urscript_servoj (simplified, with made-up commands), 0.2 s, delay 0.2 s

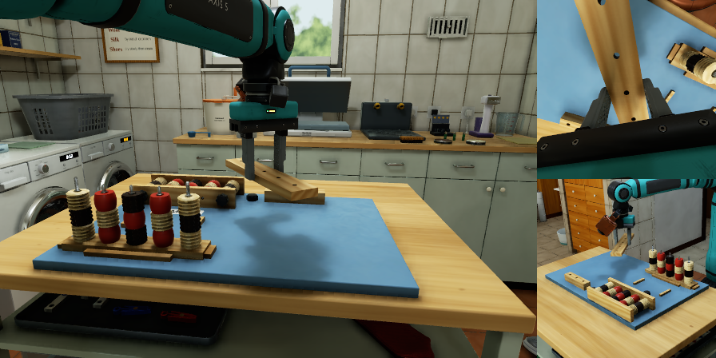R joints 20 -7 100 0 87 -52, 551 -177 1033, 0 -1 -100, -53 85 -1, 48. Camera -37 -218 1180, 96 6 -26, 6 -100 0
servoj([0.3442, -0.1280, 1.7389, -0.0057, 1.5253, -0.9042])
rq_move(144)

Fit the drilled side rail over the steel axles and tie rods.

servoj([0.2021, -0.1924, 1.7630, 0.0008, 1.5682, -1.1396])
rq_move(168)
